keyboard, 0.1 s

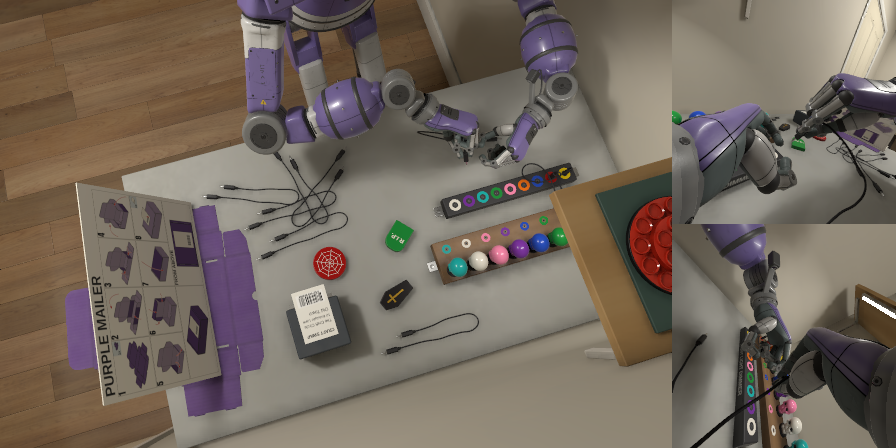R 297 1034 414, 33 80 -49, 92 -40 -4, 0, tips 14 37 125, 16 56 127, 6 45 64, -10 43 56. L 336 1071 426, -82 56 -12, 5 29 96, 10, tips 18 -28 107, 18 -65 108, 6 -43 74, -10 -40 66. Base. Camera 1181, 1 97 23, 100 -1 0

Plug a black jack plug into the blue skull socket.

R> a1 s1 j1 L> d6 f3 w11 i2 q2 l6
